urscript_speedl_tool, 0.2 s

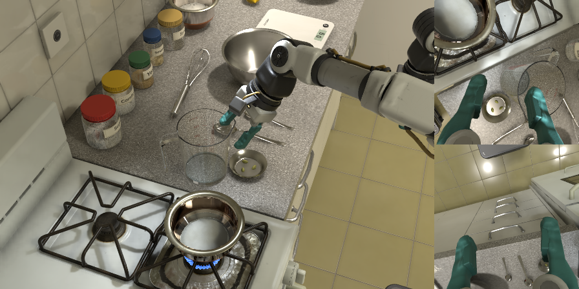R 382 733 804, 0 100 0, -36 0 -93, 72. L 25 721 737, -52 85 -5, -47 -24 85, 44. Camera 939, -1 72 70, 100 1 0

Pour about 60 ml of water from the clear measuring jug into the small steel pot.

speedl(in_tool([0.000, 0.000, 0.000, 0.00, 0.00, 0.00]), a=5) # right
rq_move(0) # right
speedl(in_tool([0.018, -0.032, -0.015, -0.01, -0.03, -0.01]), a=5) # left
rq_move(99) # left
